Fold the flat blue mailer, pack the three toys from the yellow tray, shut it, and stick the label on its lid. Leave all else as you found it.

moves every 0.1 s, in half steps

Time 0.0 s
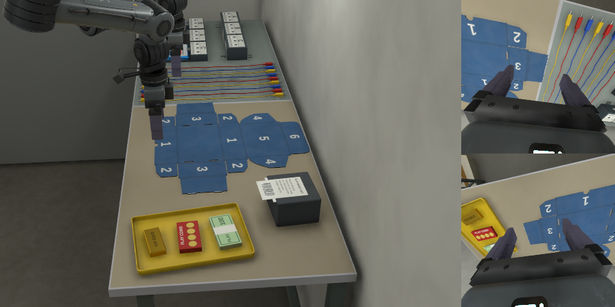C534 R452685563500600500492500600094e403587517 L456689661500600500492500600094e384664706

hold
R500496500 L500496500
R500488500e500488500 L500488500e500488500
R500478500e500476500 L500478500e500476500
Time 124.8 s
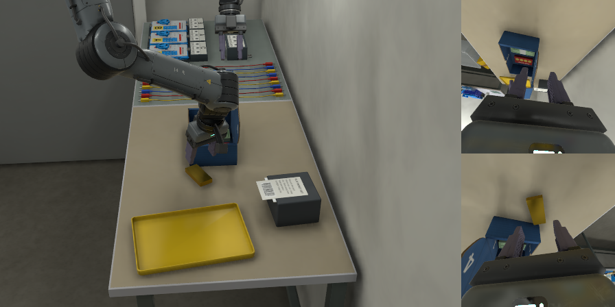C534 R479706562480593530417500445060e439606504 L500676651503584446600501507042e440584721

hold
hold
R500528502
R497554503
R497562505
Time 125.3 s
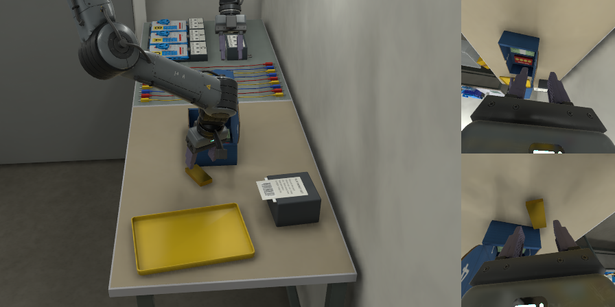C534 R479711562480593530417500445060e440607507 L500676650503584445600501507042e440584721

R500560500
R500548498
R500534500500502500497
R500518500
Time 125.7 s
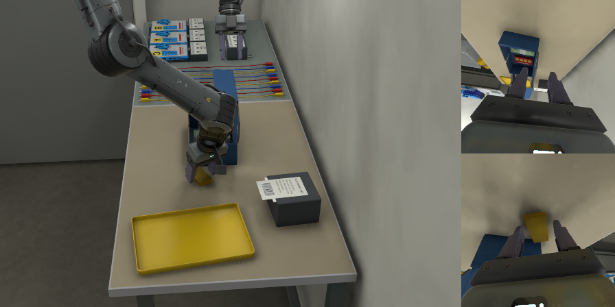C534 R478722562480593530416500445060e443609514 L500676651503584446600501507042e440584721

hold
R500500500
R500500500500500500497
hold
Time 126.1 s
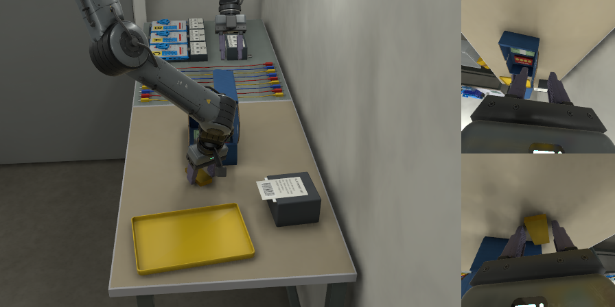C534 R478724562480593530416500446054e443609515 L500676651503584446600501507042e440584721

R500500500500500500497
hold
R500500500500500500497
hold
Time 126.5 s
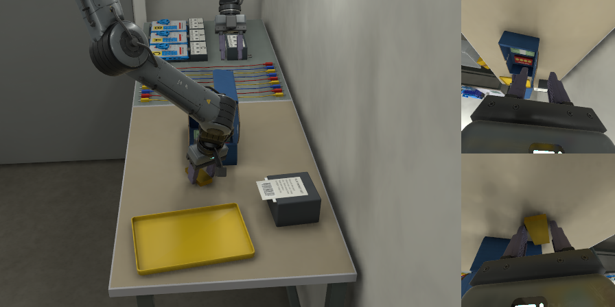C534 R478724562480593530416500446048e443609515 L500676651503584446600501507042e440584721

R500500500500500500497
hold
R500500500500500500497
hold
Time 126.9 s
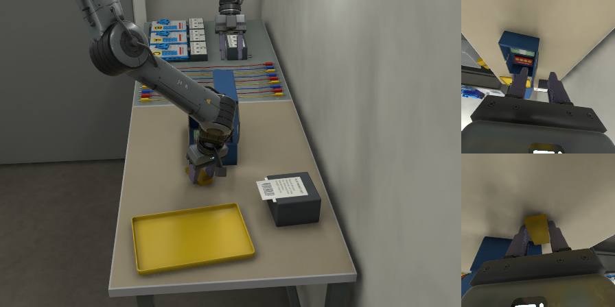C534 R478724562480593530416500446042e443609515 L500676651503584446600501507042e440584721

R500500500500500500497
hold
R500500500500500500497
hold
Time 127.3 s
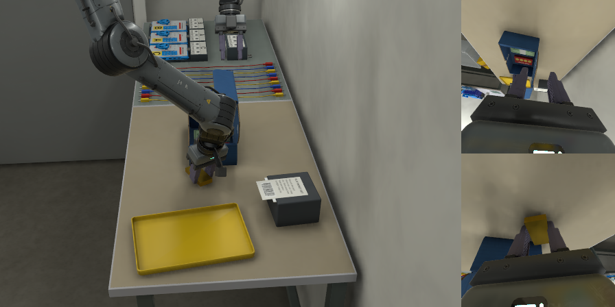C534 R478724562480593530416500446038e443609515 L500676651503584446600501507042e440584721

R500500500500500500497
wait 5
R499486496
R498470491
R498452489500512500500
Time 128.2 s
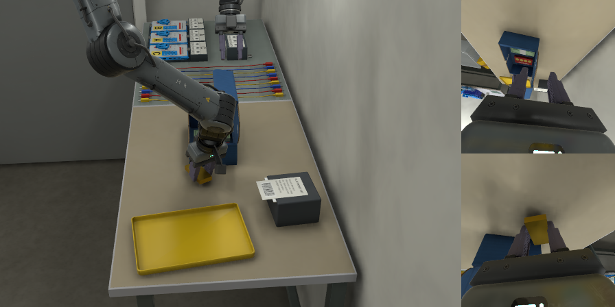C534 R478722562480593530416500446037e441609512 L500676651503584446600501507042e440584721

R497440493500528500500
R497436495500546500500
R497436503500558500500
R497450524500562500500
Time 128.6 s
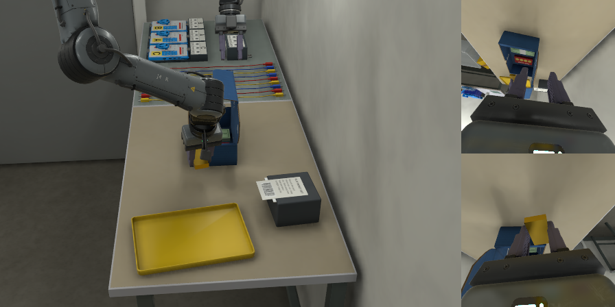C534 R478709560489593534405500469037e429607500 L500676650503584445600501507042e440584721

R497466544500564500500e430512502
R495482560502564500500
R497496565502564500500
R498500565500564500500
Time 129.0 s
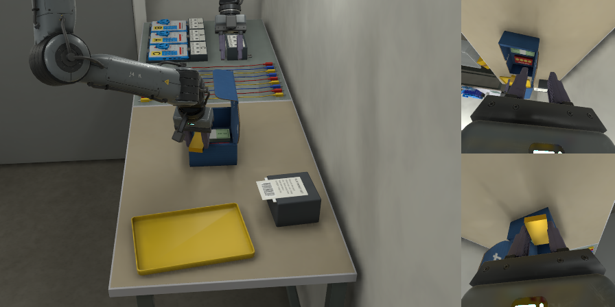C534 R477702572508593535403500524037e415610503 L500676651503584446600501507042e440584721

R497500565500562500500
R495502564500562498500
R497502565498564498500
R499500563498564500500
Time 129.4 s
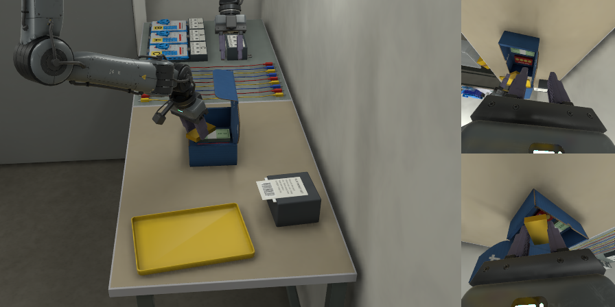C534 R476702586524593527425500567037e403615515 L500676650503584446600501507042e440584721

R503500564500562500500
R505500562500562498500
R505500562498562498500
R508500561498564500500
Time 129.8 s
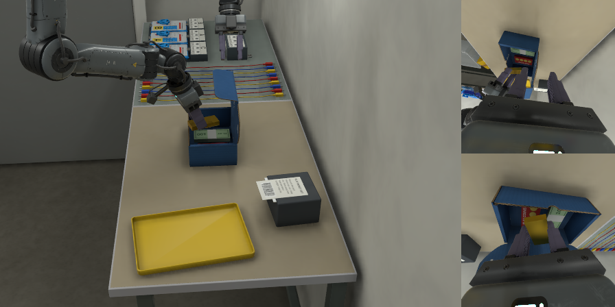C534 R477703600533593513465500594037e403619530 L500676650503584446600501507042e440584721

R511500562500558500500
R515502563500536498500
R516502559
R511500535
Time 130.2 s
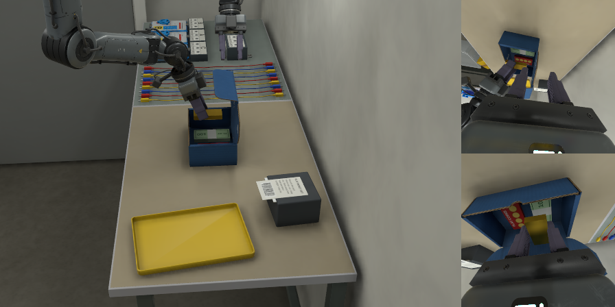C534 R480703614536593503493499600037e409620548 L500676651503584446600501507042e440584721

R504500511
hold
hold
hold
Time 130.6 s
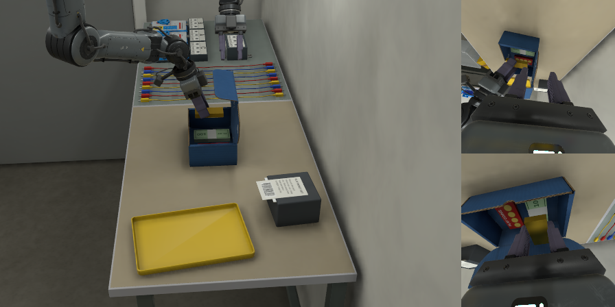C534 R480703615536593503493500600037e410620550 L500676650503584446600501507042e440584721

hold
R502530500
R504562501
R506572501
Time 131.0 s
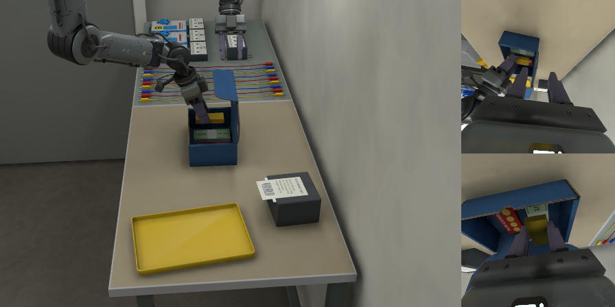C534 R480710615536593503493500600037e411620552 L500676651503584446600501507042e440584721

R506564501500500500500
R504544501
R502522500500500500513
R500508500
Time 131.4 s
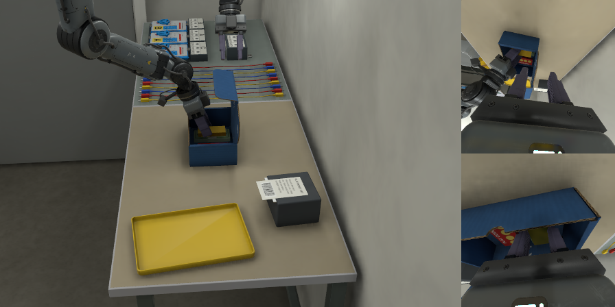C534 R482720615536593503493500600038e414619558 L500676651503584446600501507042e440584721

hold
hold
R500500500
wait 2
R490462500
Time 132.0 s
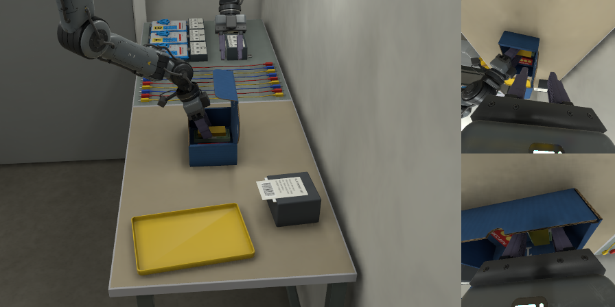C534 R481720615536593503493500600050e414619558 L500676651503584446600501507042e440584721

R480424498e469508455
R472412496e472506449
R477418491500496500492
R490444461502478498500
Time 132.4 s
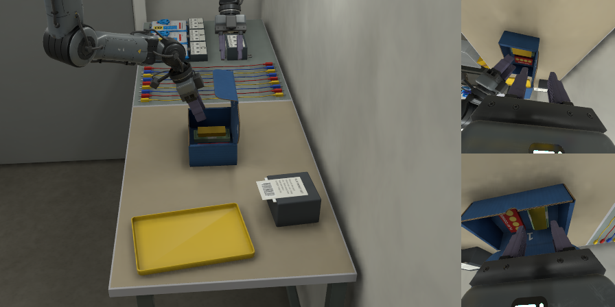C534 R477705615536593503492500600050e408620547 L500676650503584445600501507042e440584721

R502474425505456497500
R509486402505446495500
R510486404507444495500
R507486409507444495500
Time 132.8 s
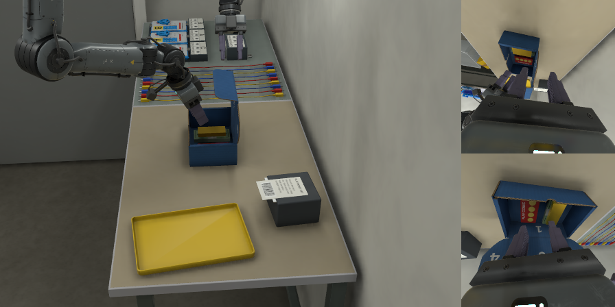C534 R478698598535592518460498592042e399617524 L500676650503584445600501507042e440584721

R505488407507444495500 L500502500
R504488405507444495500e514470413 L498514491502500500500
R504486405507444497500 L497526485503500503500
R506486405507446497500 L497520487
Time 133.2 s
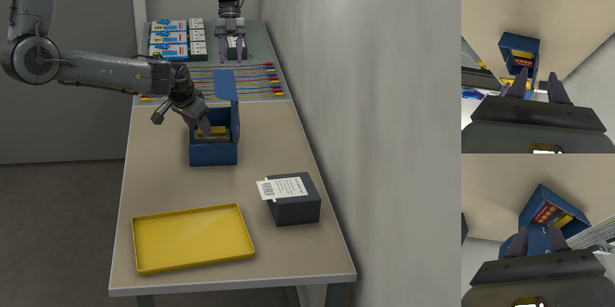C534 R479695575525589537422496563042e401610505 L499679649502584447600502507042e441585719

R513484411507446497500
R533476431507444497500
R557466451507444497500
R572462487507444497500
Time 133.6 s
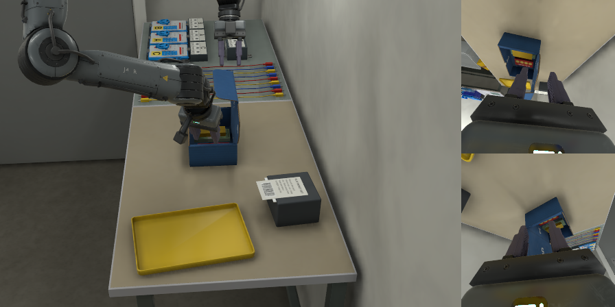C534 R486689559510587549403496525042e417604493 L499680648502585447600502507042e441585719

R580460519507448497500
R584460536505460497500
R578464535502474498500
R546478522
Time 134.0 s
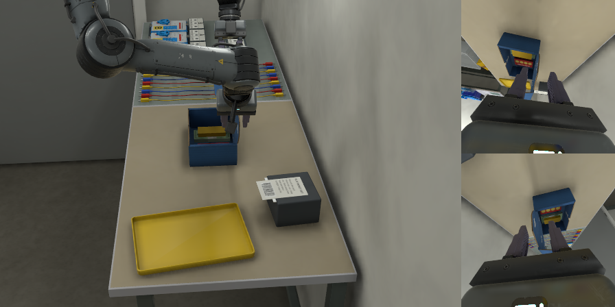C534 R503681564496585553400498494042e442602500 L499680648502585447600502507042e441585719

R514492509500496500500
hold
hold
hold
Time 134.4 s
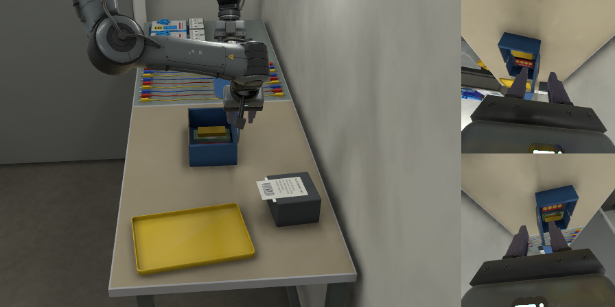C534 R505680566494585553400498492042e444602501 L499680648502585447600502507042e441585719

hold
R498522512 L501520488
R495542523 L500540473500500498500
R492548529500500498500 L497548467
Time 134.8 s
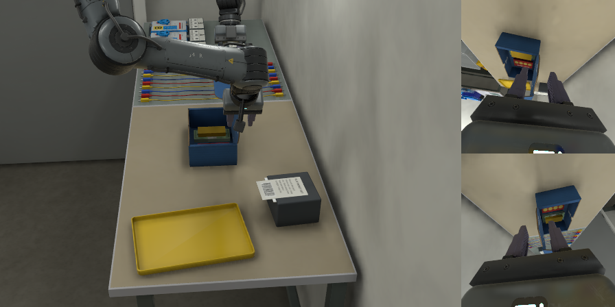C534 R505683567494585553400498492042e445603504 L499683646502585447600502507042e442588716

R495544525500502498460 L498546471500500498460
R497528516500502500460 L499528484500500498460
R499508506498500500460 L499508496500500500460
hold
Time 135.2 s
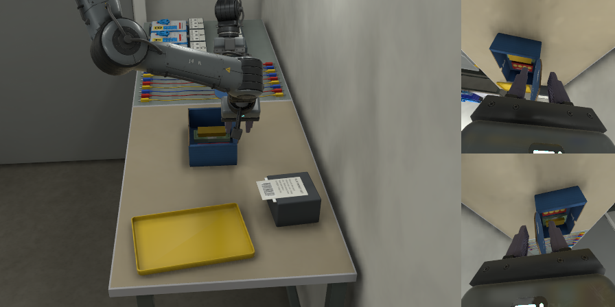C534 R504691572495585553400499493035e445605507 L499691641503585447600501507042e443591711

R500500500500500500465
R500500498 L500500500500500500468
hold
hold
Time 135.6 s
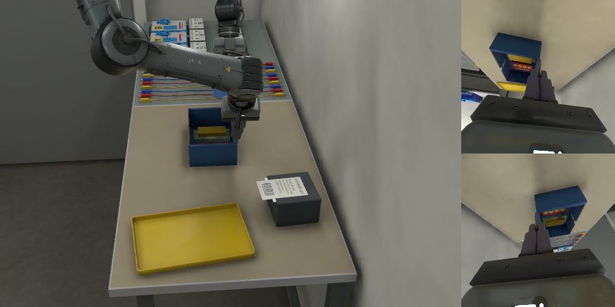C534 R504691572495585553400499493006e445605507 L499690641503585447600501507006e443591711

hold
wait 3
R490500500501526496500 L490502498500472498500
R477500501501554494500 L478502495501446496500
R462504504503564495500 L463504492499436494500
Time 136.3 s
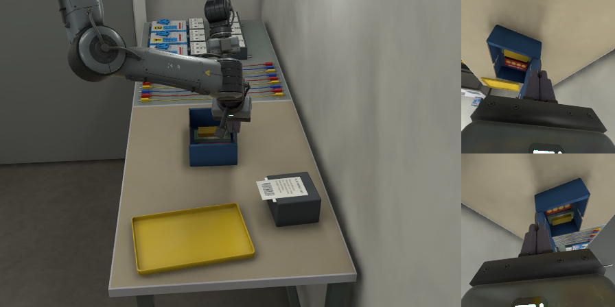C534 R501691572511585552402501518006e434607503 L496691641518585450595499532006e435593715

R469502510504564493500 L470502489500436490500
R475502513504566491500e377518511 L475502484498436489500
R472504517506566491500 L476504481496436491500e432530494
R473504521506564491500 L476504477494436491500e439534479
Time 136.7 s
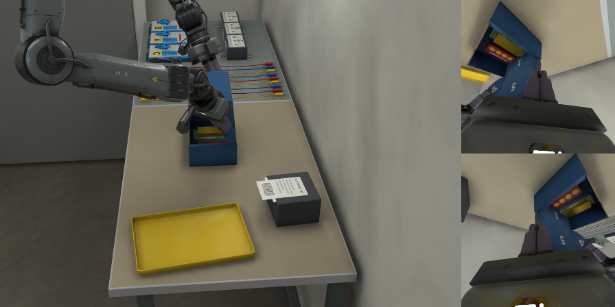C534 R496691573537582544419505558006e408611504 L491691639542582462572494569006e417599718

R477504522506564489500 L481504474494436489500e443542461
R479506522509564488500 L481506474493436486500e448548444
R479508522511564488500 L481508474493436486500
R481510523511562488500 L485510474491438486500
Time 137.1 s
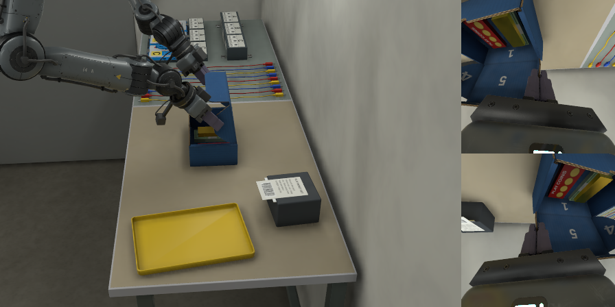C534 R491692578562575523461505592006e389613518 L486692634565575487526495597006e406609707

R483510523511560488500 L489510475491440486500
R485510521511556486500 L491510476489444483500
R488512520512550482500 L490512478490450481500
R487514514510532480500 L489514483492466478500
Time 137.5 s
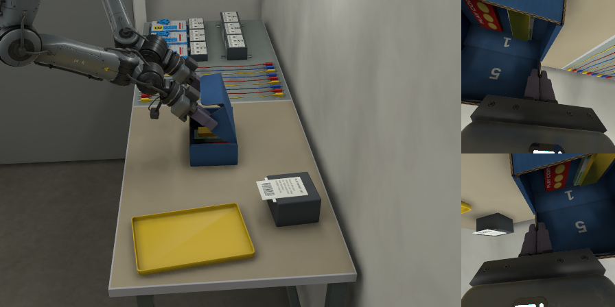C534 R488694582576565502500498600006e381614539 L484694629576565509487503599006e399618686

R486516507507514477500 L490516492499486475500e495512446
R487520501502502472500 L488518498502498472500
R487522501500498469500 L488520499502502470500
R488522499500496469500 L488522499505504468500
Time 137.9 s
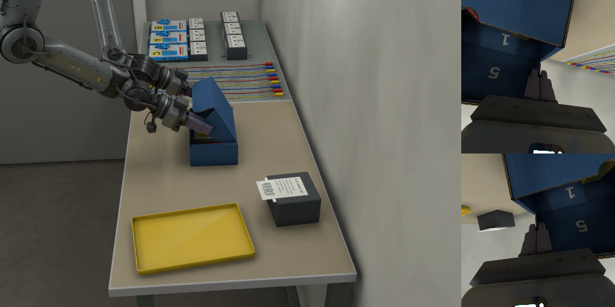C534 R485698582589546501501496600006e381614544 L481698629588546511485505599006e398620675

R490522500500496469500 L490520500505504468500
R494520501500496473500 L492518498503502474500
R496518501501496478500 L498516500505502478500
R496514499499498484500 L498512500504502482500
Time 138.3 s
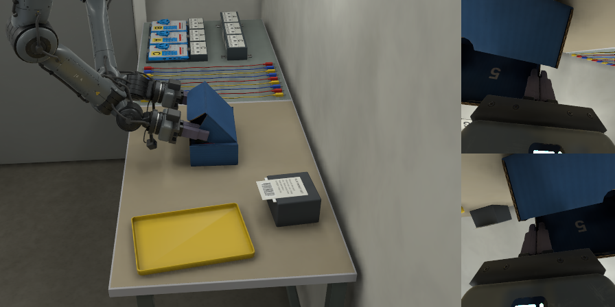C534 R483702582596527504497496600006e387616549 L480702629596527510489504599006e399620658

R498508500500500492500 L496506499
hold
L498502502502500500500
hold
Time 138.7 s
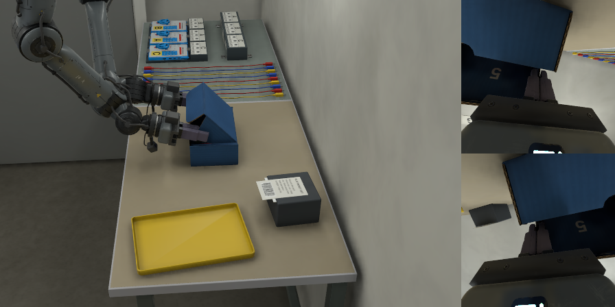C534 R483702582597525504497496600006e389617551 L480703629596525510489504599006e400619650

hold
L500500500500500500518
hold
hold
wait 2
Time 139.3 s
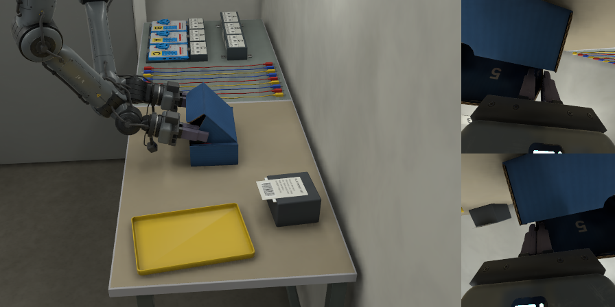C534 R483702582597525504497496600006e389617551 L480703629596525510489504599024e400619650

hold
hold
hold
L486496499
L444486494e447504538
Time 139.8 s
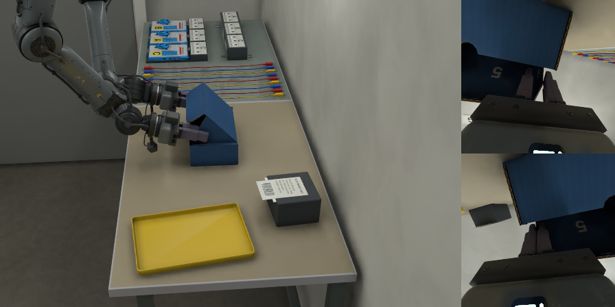C534 R483702582597525504497496600006e389617551 L479702629596525510489504599024e399619651

L413480506e416502558
L426480550e419498581
R500502502 L463476576500502500500e438492599
L503454556502502502500e460488604
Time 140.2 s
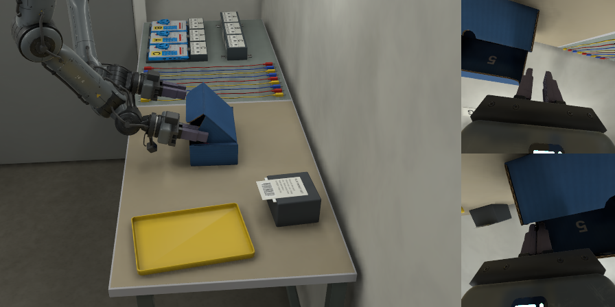C534 R483703581597525504497496600006e389617551 L464698637596526510489503599024e383619668

L524432519501504504485e482486596
L538422494501510515500e509482604
L545420483503518525500e526476610
R500500500500500500500 L555434463504524531500
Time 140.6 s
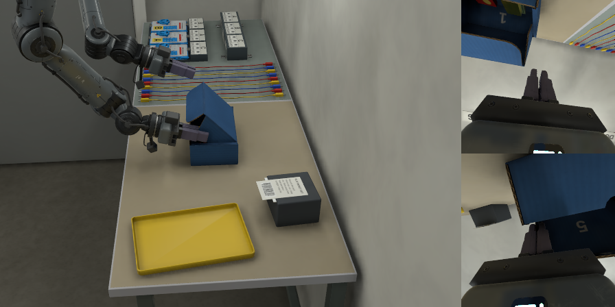C534 R483703582597525504497496600006e389617551 L473680637592540501499500600008e383615691

R500500500 L562456438505524534500
L568478420505524534500
L568496412503524533500
L559526423505524534500
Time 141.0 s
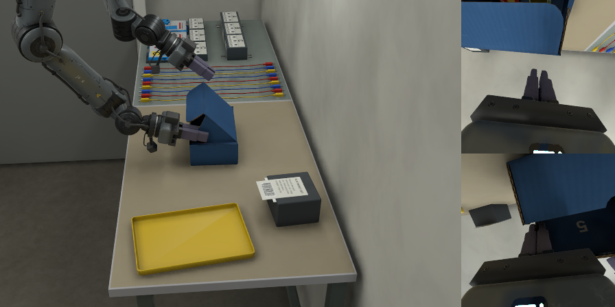C534 R483703582597525504497496600006e389617551 L486676622579560489515498599008e395615694

L548558439505524534500
L531574462504520529500e554504479
L514572483502512521500
L503552497500506510500
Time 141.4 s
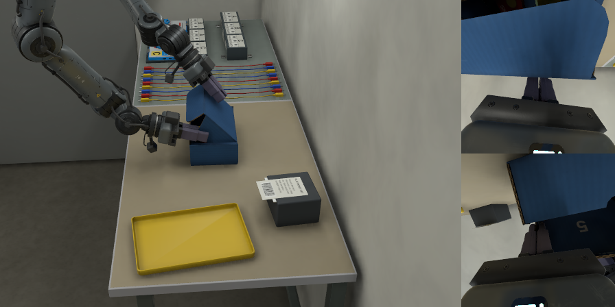C534 R483703582597525504497496600006e389617551 L493690613563575481529499596008e406617688

L498524500
hold
hold
R500500500500500500518 L500504500
L500506500
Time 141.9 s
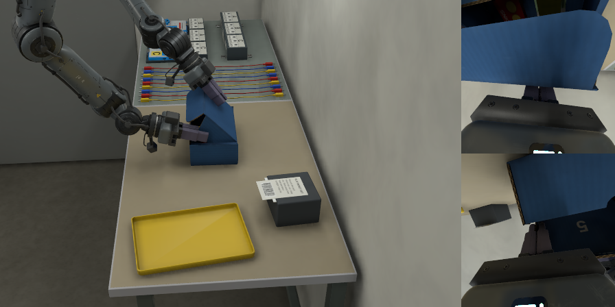C534 R483703582597525504497496600006e389617551 L493693612562576480530500595008e406617687

L498506502
R494498501
R457490499 L498504502
R417480497
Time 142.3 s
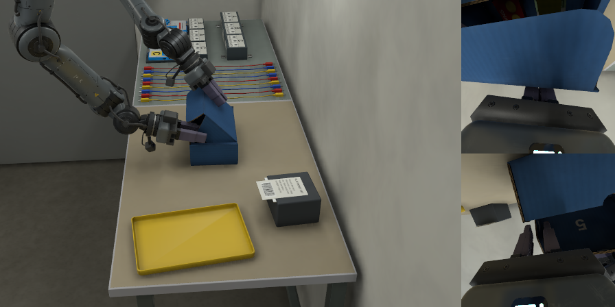C534 R480701582597525504497496600024e386616550 L494693612562576480530500595008e406617687

R402476500500498500500
R416472511500492500490
R456468544498474502500
R493468574495456505500 L500502500500500498500
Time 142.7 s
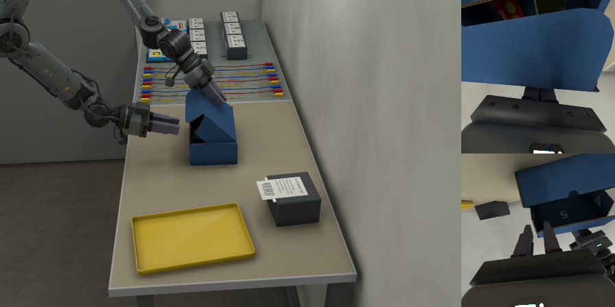C534 R462696586596526513487497599022e373611542 L493694612562576480530500595008e406617687

R514468591493450505500 L498504500499500494500
R518474588495450505500 L494506499496500489500
R523502556497468503500 L492508500496502489500
R527528518 L492508500498502491500
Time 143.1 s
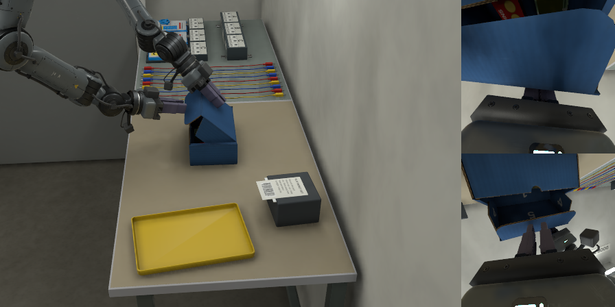C534 R466691602586530540458500591014e380613529 L493694612566572479530501595008e405617687

R527534506 L493506503499500494500
R525528499 L494508501
R519520496 L494508501
R511518494 L494508501
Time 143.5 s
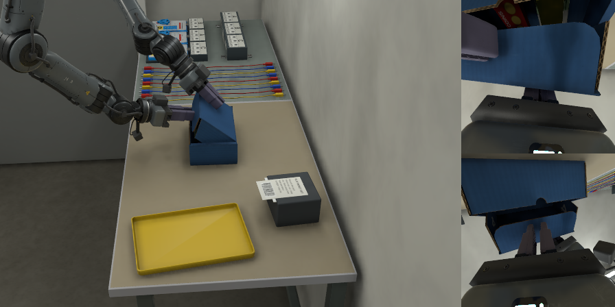C534 R471698603586530542456500590014e385615533 L492695612569569478531500595008e404617687

R503518497 L492510500
R498518498 L492512500
R497520497 L492512500
R497520497 L492514500
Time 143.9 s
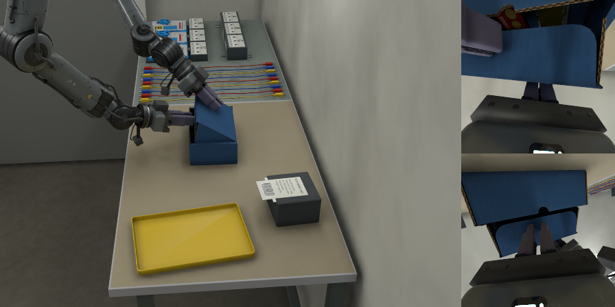C534 R471701602585531542456500590014e387616536 L491697612569569478531500595008e403617686

R495516497 L492514498
R495512497 L491512496
R497506497 L490514498
R492502498 L490516498
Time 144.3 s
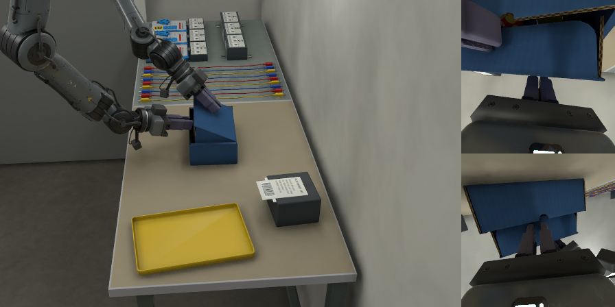C534 R469705602585531542456500590014e388616538 L490699612569569478530500595008e403618685

R462498496 L490518498
R428496491 L488520499
R417492466 L488522499
R434482437496500499518 L490524498
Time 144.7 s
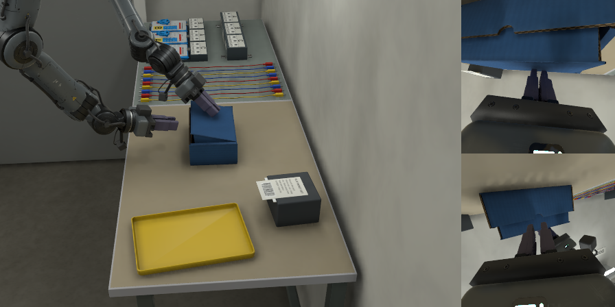C534 R457703599585531542456500590014e380613534 L488703613569569478531500595008e403618684

R465472407477496491500e468472418 L497522497
R492464394459494483500 L498520498
R518462394449494479500
R536464397447494481500 L498498502501498504511
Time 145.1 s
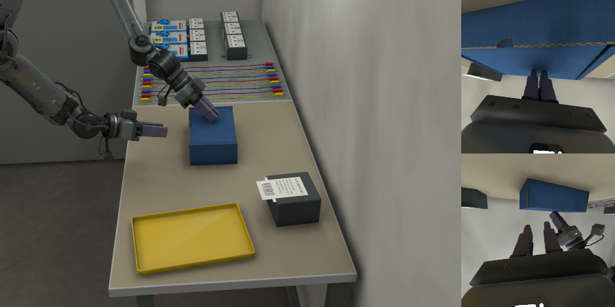C534 R454696577587533536455528584032e375607516 L488706612569569478531500595008e403618682

R555470403449494481500 L498460508502486519500
R572472411449494479500 L500414510504474531500e494496519
R585474416447494479500 L504394519504468538500e499496512
R587476418447494479500 L508392528506466540500e508500500
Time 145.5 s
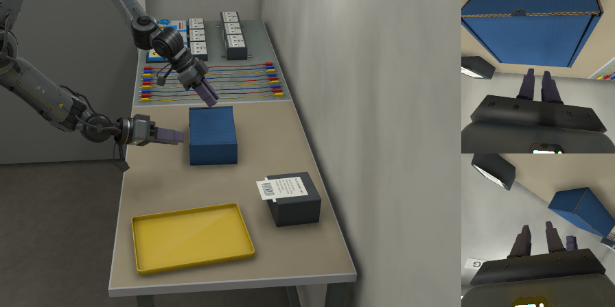C534 R469690556591532528458565563032e382604503 L487691615556582490514502599019e402618685

R584476420449494481500 L507392532506466540500e521502488
R584476420449496481500 L506400530504468538500e534502485
R586474422449496479500 L503438517503480523500
R586476424449494479500
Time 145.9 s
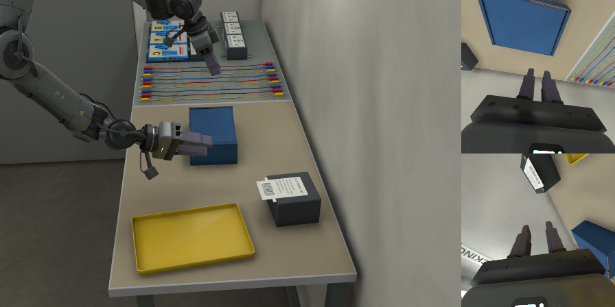C534 R488684539594527520468590530032e392603496 L489672621535594502493500600019e407618683

R582476421447494481500 L500498500
R577476426450494483500
R548484455471498490500 L502498500
R515496485491500496500
